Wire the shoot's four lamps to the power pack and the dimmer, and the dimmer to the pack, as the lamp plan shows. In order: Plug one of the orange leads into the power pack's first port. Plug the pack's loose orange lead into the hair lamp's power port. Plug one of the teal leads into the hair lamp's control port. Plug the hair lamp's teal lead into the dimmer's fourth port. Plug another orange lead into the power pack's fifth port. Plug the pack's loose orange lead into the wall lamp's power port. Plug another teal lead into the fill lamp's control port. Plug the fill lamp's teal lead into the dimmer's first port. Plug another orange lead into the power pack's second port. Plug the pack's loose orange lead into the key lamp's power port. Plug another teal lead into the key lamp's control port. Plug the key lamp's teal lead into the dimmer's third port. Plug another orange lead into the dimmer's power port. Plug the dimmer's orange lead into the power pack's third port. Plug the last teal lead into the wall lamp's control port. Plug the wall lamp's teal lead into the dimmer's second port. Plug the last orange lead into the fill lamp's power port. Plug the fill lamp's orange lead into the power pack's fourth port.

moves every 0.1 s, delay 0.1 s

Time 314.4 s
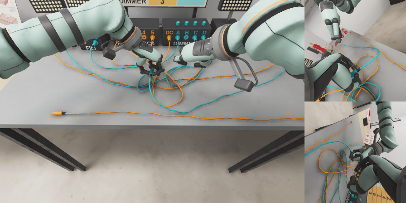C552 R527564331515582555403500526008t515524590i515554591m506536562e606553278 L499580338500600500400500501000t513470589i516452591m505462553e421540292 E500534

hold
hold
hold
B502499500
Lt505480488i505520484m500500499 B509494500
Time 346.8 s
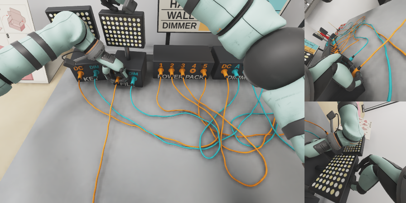C552 R479541361521582553407499538004t514527589i515552590m505537561e548534295 L470592343501600502401500512000t519470590i516453591m506463553e408554288 E500534

hold
hold
hold
hold
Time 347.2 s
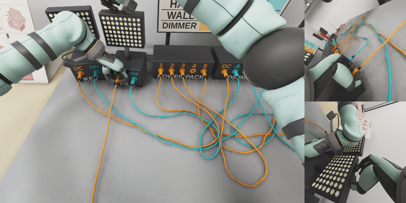C552 R479541361521582553407499538004t514527589i515552590m505537561e548534295 L470592343501600502401500512000t519470590i516453591m506463553e408554288 E500534

hold
hold
hold
hold
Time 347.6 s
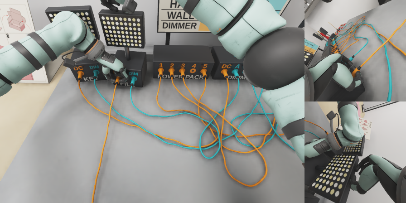C552 R479541361521582553407499538004t514527589i515552590m505537561e548534295 L470592343501600502401500512000t519470590i516453591m506463553e408554288 E500534

hold
hold
hold
hold
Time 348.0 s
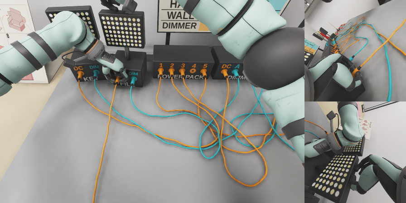C552 R479541361521582553407499538004t514527589i515552590m505537561e548534295 L470592343501600502401500512000t519470590i516453591m506463553e408554288 E500534

hold
hold
hold
hold
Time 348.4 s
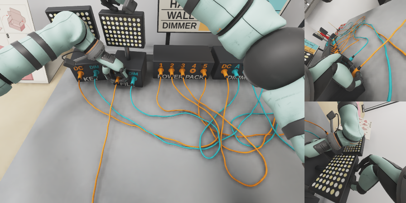C552 R479541361521582553407499538004t514527589i515552590m505537561e548534295 L470592343501600502401500512000t519470590i516453591m506463553e408554288 E500534

hold
hold
hold
hold
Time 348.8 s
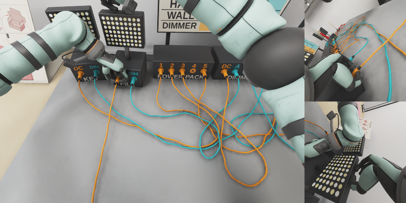C552 R479541361521582553407499538004t514527589i515552590m505537561e548534295 L470592343501600502401500512000t519470590i516453591m506463553e408554288 E500534

hold
hold
hold
hold
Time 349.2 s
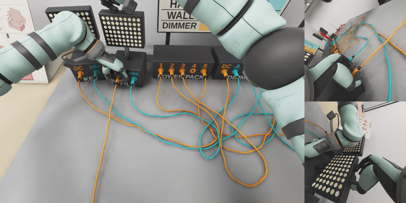C552 R479541361521582553407499538004t514527589i515552590m505537561e548534295 L470592343501600502401500512000t519470590i516453591m506463553e408554288 E500534

hold
hold
hold
hold
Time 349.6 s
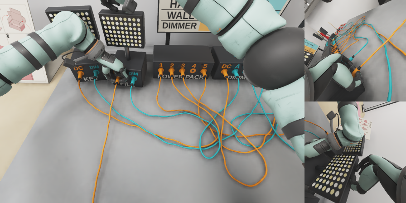C552 R479541361521582553407499538004t514527589i515552590m505537561e548534295 L470592343501600502401500512000t519470590i516453591m506463553e408554288 E500534

hold
hold
hold
hold
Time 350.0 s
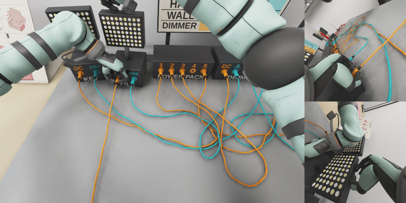C552 R479541361521582553407499538004t514527589i515552590m505537561e548534295 L470592343501600502401500512000t519470590i516453591m506463553e408554288 E500534

hold
hold
hold
hold
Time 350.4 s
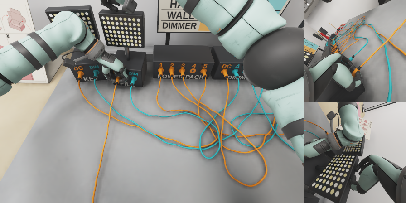C552 R479541361521582553407499538004t514527589i515552590m505537561e548534295 L470592343501600502401500512000t519470590i516453591m506463553e408554288 E500534

hold
hold
hold
hold
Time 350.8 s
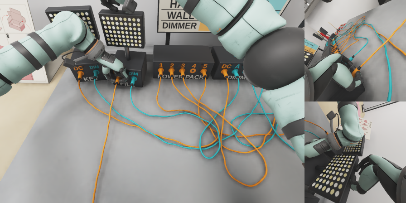C552 R479541361521582553407499538004t514527589i515552590m505537561e548534295 L470592343501600502401500512000t519470590i516453591m506463553e408554288 E500534

hold
hold
hold
hold
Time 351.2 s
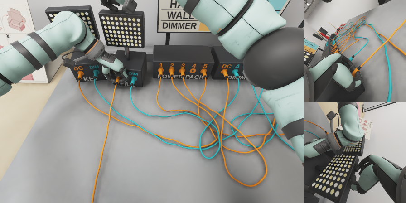C552 R479541361521582553407499538004t514527589i515552590m505537561e548534295 L470592343501600502401500512000t519470590i516453591m506463553e408554288 E500534

hold
hold
hold
hold
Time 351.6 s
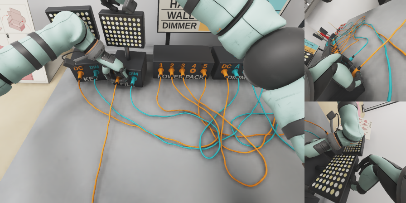C552 R479541361521582553407499538004t514527589i515552590m505537561e548534295 L470592343501600502401500512000t519470590i516453591m506463553e408554288 E500534

hold
hold
hold
hold
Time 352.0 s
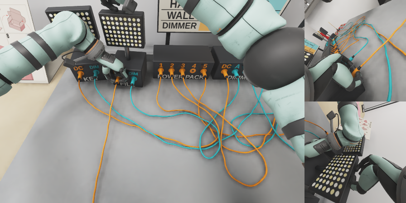C552 R479541361521582553407499538004t514527589i515552590m505537561e548534295 L470592343501600502401500512000t519470590i516453591m506463553e408554288 E500534

hold
hold
hold
hold
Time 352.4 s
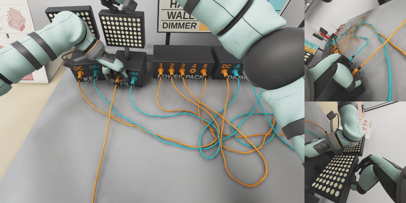C552 R479541361521582553407499538004t514527589i515552590m505537561e548534295 L470592343501600502401500512000t519470590i516453591m506463553e408554288 E500534

hold
hold
hold
hold
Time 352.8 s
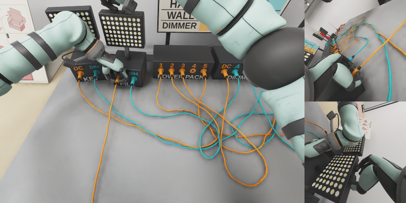C552 R479541361521582553407499538004t514527589i515552590m505537561e548534295 L470592343501600502401500512000t519470590i516453591m506463553e408554288 E500534

hold
hold
hold
hold
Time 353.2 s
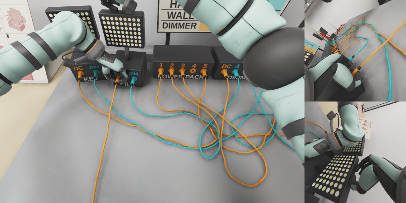C552 R479541361521582553407499538004t514527589i515552590m505537561e548534295 L470592343501600502401500512000t519470590i516453591m506463553e408554288 E500534

hold
hold
hold
hold
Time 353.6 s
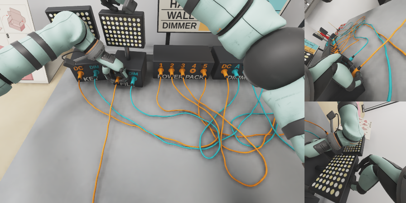C552 R479541361521582553407499538004t514527589i515552590m505537561e548534295 L470592343501600502401500512000t519470590i516453591m506463553e408554288 E500534

hold
hold
hold
hold
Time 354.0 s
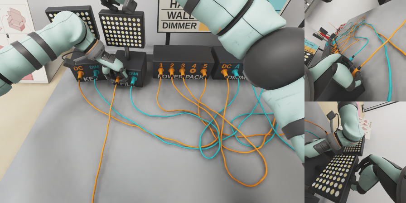C552 R479541361521582553407499538004t514527589i515552590m505537561e548534295 L470592343501600502401500512000t519470590i516453591m506463553e408554288 E500534

hold
hold
hold
hold
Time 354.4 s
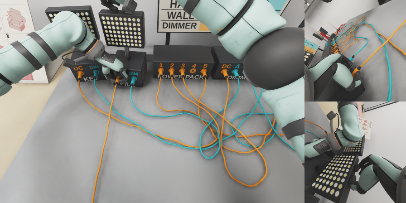C552 R479541361521582553407499538004t514527589i515552590m505537561e548534295 L470592343501600502401500512000t519470590i516453591m506463553e408554288 E500534

hold
hold
hold
hold
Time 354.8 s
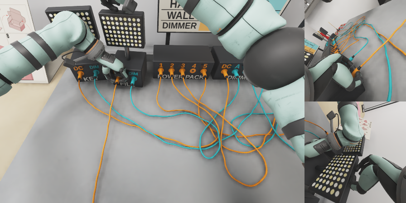C552 R479541361521582553407499538004t514527589i515552590m505537561e548534295 L470592343501600502401500512000t519470590i516453591m506463553e408554288 E500534

hold
hold
hold
hold
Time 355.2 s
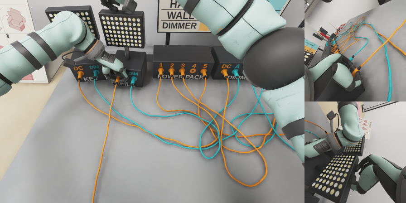C552 R479541361521582553407499538004t514527589i515552590m505537561e548534295 L470592343501600502401500512000t519470590i516453591m506463553e408554288 E500534

hold
hold
hold
R500500500 L501498501t499484491i503515490
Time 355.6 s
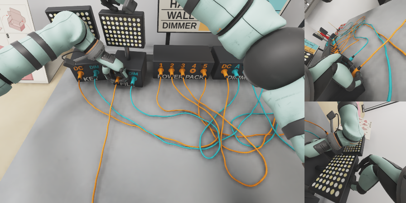C552 R479541361521582553407499538004t514527589i515552590m505537561e548534295 L470592343501600502401500512000t519470590i516453591m506463553e408554288 E500534

R500496499500500500500t501497502m500500501 L501498497500500500500t499494497i501507497
R500495499t500497501i499503501 Lt500501500i499500500
Rt500497501i500503501m500500501 L501498498i500499500
R502497496t500497500i500502500m500500501 Lt500501500i500498500
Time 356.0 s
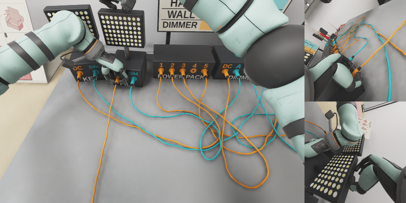C552 R479540359521582553407500538008t514524591i515555591m505537562e548532294 L470592341501600502401501512003t519472590i515452591m506463553e407553286 E500534

Rt500498500 Lt500501499i500498499
Lt500503499i500497499
Lt500503500
Lt500502500
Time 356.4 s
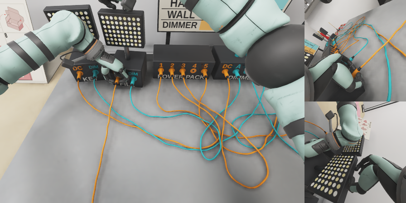C552 R479540359521582553407500538011t514522591i515556592m505536562e549532294 L470592341501600502401501512007t519475589i515449590m506463553e406553286 E500534

R501497498 L501498498t498500501i500498501m500501504
R502491495 L501493497t496500501i499498501m500501506
R504486490499499500500 L501488496m500501506
R513492480496497501500 L500485493m500500505
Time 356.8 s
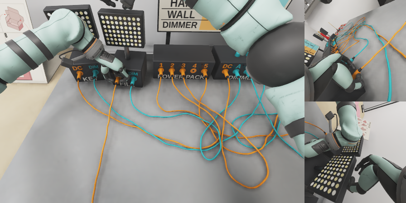C552 R479538358521582553407500537011t514522591i515556592m505536562e549532293 L470590341501600502401500512008t517476591i515446591m506464558e406552286 E500534

R523502472493496502500 L499483489t499500500
R531513467490495502500 L499482483t499500500
R534521464489494502500t500501500 L500482476i500499500m500500501
R535524463488493502500t500503499i500497499m500500499 L503486469499499500500e484491490
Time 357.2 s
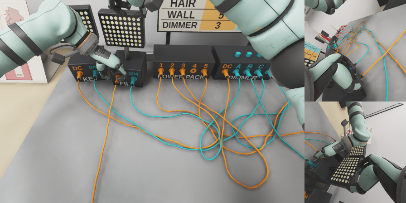C552 R489541345515588545405501531011t514522591i515556592m505536562e561535295 L470583335501600502401500512008t515476591i515446591m506464561e402549284 E500534

R535524463487493502500t500502500i500499500m499500500 L506491465e485492490
R534524463487494502500t500504499i500496499m500500499 L511495464499498500500
R534524464487494501500t500500501i500500501m500500501 L514499465499497500500
R535524464487493501500t500499500 L516502466498498500500
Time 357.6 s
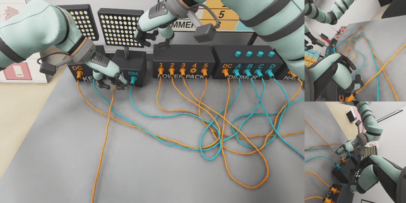C552 R504552329508594532402502521007t514525590i515554591m505536562e581543292 L473580320500600502400500509009t515476591i515445591m506464562e395545279 E500534

R535525463487493502500m500500501 L518504466498498500500
R534525463488493502500 L518505466499497500500
R534524463488493502500 L516504468499497500500
R532523464488494501500 L514502471499498499500
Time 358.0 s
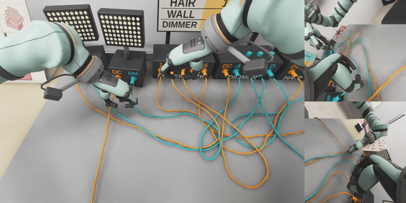C552 R518563312503599516401501510009t514524590i515555592m505536563e598551283 L480582306500600501400500505009t515476591i515445591m506464562e392545277 E500534

R530521467488494501500 L513502476500498499500
R524517474490495501500 L509502482
R516512482493497501500 L506501487499499500500
R508505491496498500500 L503500493
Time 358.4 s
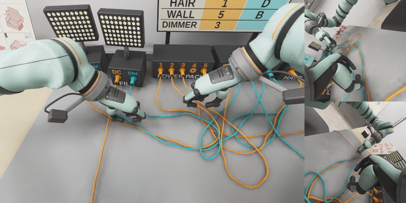C552 R530572300500600502400500503009t514524590i515555592m505536563e612557272 L485583297500600501400500502009t515476591i515445591m506464562e392545277 E500534

R502501497
hold
hold
hold
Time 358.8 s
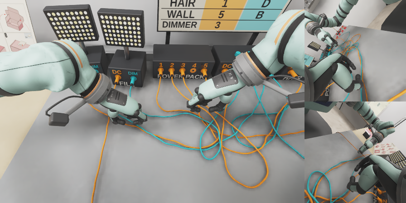C552 R531573298500600500400500501009t514524590i515555592m505536563e614557270 L485583296500600500400500501009t515476591i515445591m506464562e392544277 E500534

hold
L500499498
hold
hold
L499499499
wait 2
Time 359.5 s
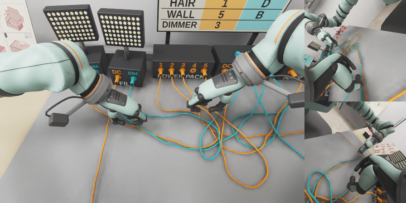C552 R531573298500600500400500501009t514524590i515555592m505536563e614557270 L485584295500600500400500501009t515476591i515445591m506464562e392545277 E500534

B497502500
B487506499
B474512498
B462518498
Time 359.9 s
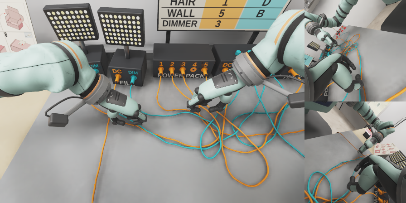C552 R531573298500600499400500501009t514524590i515555592m505536563e613557268 L485584295500600499400500501009t515476591i515445591m506464562e391544275 E500534

B453522498
B449523497
B449523497
B454521497
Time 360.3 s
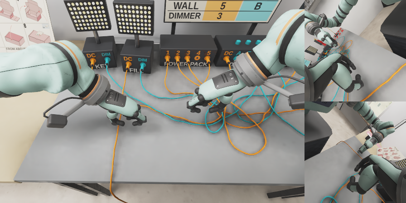C552 R531573298500600500400500501009t514524590i515555592m505536563e614557270 L485583295500600500400500501009t515476591i515445591m506464562e392544278 E500534

B462518498
B473513499
B486506499
hold
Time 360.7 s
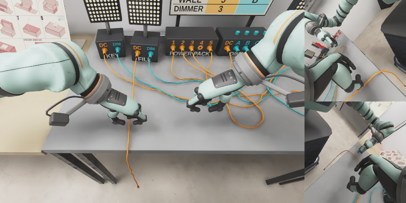C552 R531573299500600500400500501009t514524590i515555592m505536563e614558272 L485584296500600500400500501009t515476591i515445591m506464562e393545279 E500534

hold
hold
hold
hold
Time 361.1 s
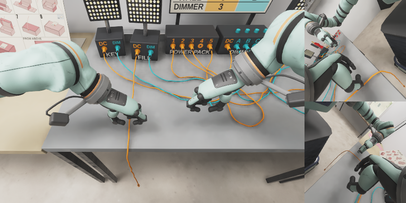C552 R531573298500600499400500501009t514524590i515555592m505536563e613557269 L485584295500600499400500501009t515476591i515445591m506464562e392545277 E500534

hold
hold
L499506501
L498514502500499500500
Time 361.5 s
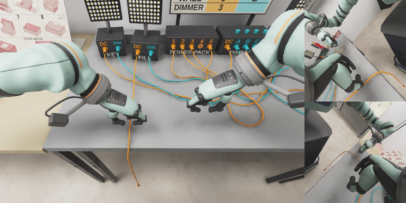C552 R531573298500600500400500501009t514524590i515555592m505536563e614557270 L485584296500600500400500501009t515476591i515445591m506464562e392545277 E500534

L497519502
L497522501500499500500
L498521500
L499518500
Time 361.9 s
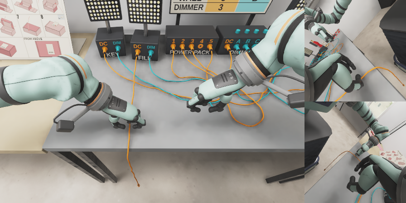C552 R531573298500600500400500501009t514524590i515555592m505536563e614557270 L484592297500600500400500500009t515476591i515445591m506464562e392550277 E500534

L500513500
L500509499
L500504499
hold
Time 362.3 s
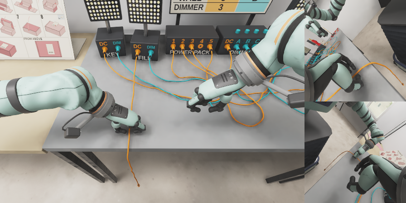C552 R531573298500600500400500501009t514524590i515555592m505536563e614557270 L484599297500600499400500500009t515476591i515445591m506464562e392554276 E500534

hold
Lt500497500i500503500
Lt500495500i501505500
hold
Li501505500
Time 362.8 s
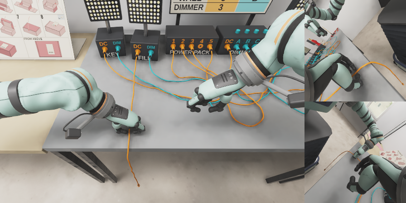C552 R531573298500600500400500501009t514524590i515555592m505536563e614557270 L484599297500600500400500500004t515473591i515448592m506464562e392554276 E500534

Li500505500
Li500505500
Lt500498500i501505500
Lt500496500i501505500
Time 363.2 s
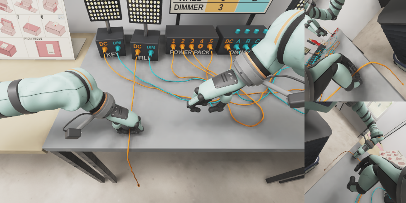C552 R531573298500600500400500501009t514524590i515555592m505536563e614557270 L484599297500600500400500500000t515471591i516454592m506464562e392554276 E500534

Lt500496500i501505499
Lt500495499i500505498
Lt500499499i500502499
Lt501490494i502509494m500500499
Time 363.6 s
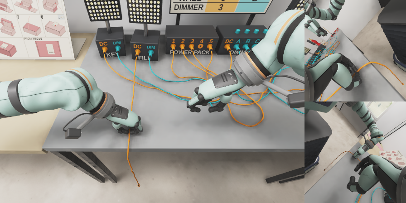C552 R531573298500600500400500501009t514524590i515555592m505536563e614557270 L484599297500600500400500500000t515469592i516456593m506464562e392554276 E500534

Lt503482488i504516487m500500498
Lt503477483i505520482m500500497
Lt504479485i505519484m500500497
Lm500500497
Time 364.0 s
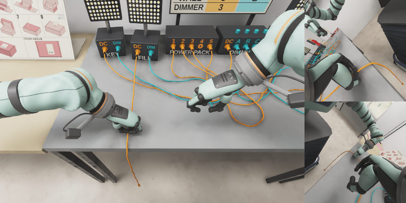C552 R531573298500600500400500501009t514524590i515555592m505536563e614557270 L484599297500600500400500500000t515465589i517459590m506464559e392554276 E500534

Lm500500497
Lt504480486
Lm500500497
hold
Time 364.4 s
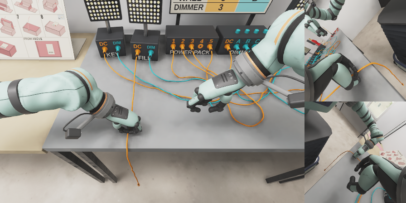C552 R531573298500600500400500501009t514524590i515555592m505536563e614557270 L484599297500600500400500500000t514465589i516459590m506464556e392554276 E500534

Lm500500498
Lm500499498
hold
hold
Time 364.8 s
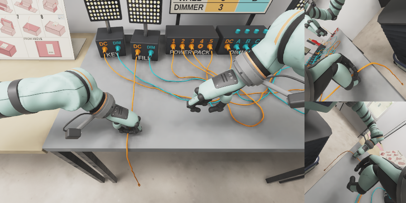C552 R531573298500600500400500501009t514524590i515555592m505536563e614557270 L484599297500600500400500500000t514465589i516459590m506463553e392554276 E500534

hold
L499499498m500499500
L499499497500500501500
Lt503487491i503511491m500500502
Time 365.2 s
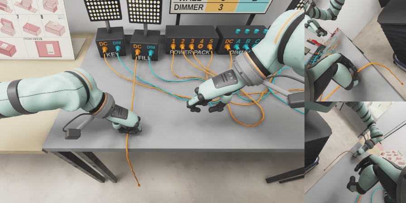C552 R531573298500600500400500501009t514524590i515555592m505536563e614557270 L484599297500600500400500500000t514465589i516459590m506462553e391554276 E500534

Lt501500498i500498498m500502505
Lt500509502i498487501m499501508
Lt500512503i498486502
Lt500512502i498487502
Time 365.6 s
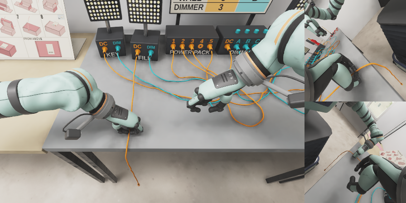C552 R531573298500600500400500501009t514524590i515555592m505536563e614557270 L484599296499600499400499500000t514470590i515452590m505464559e392554276 E500534

Lt500505500i499495501m500500502
Lt500501499i500499500
Lt500499499i500502500
hold
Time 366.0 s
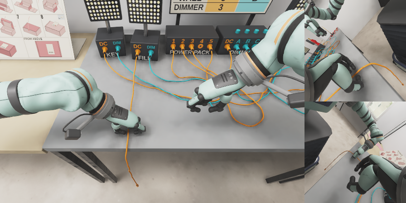C552 R531573298500600500400500501009t514524590i515555592m505536563e614557270 L484599296499600499400499500011t514477591i514444592m505464562e392554276 E500534

hold
hold
hold
hold
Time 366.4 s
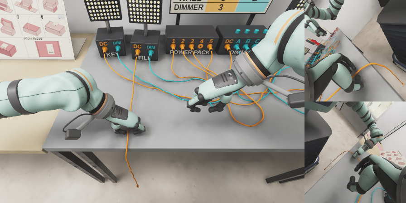C552 R531573298500600500400500501009t514524590i515555592m505536563e614557270 L484599296499600499400499500010t514477590i514445592m505464562e392554276 E500534

hold
hold
hold
hold
